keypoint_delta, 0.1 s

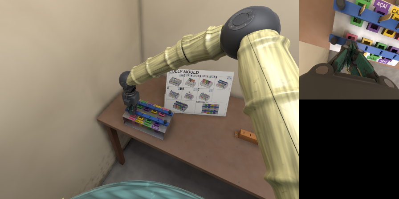R -97 646 558, 2 100 5, 91 0 -42, 1. Base. Camera 780, 0 71 71, 100 0 0

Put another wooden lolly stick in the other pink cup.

R500500500487500507514500494 B500500500
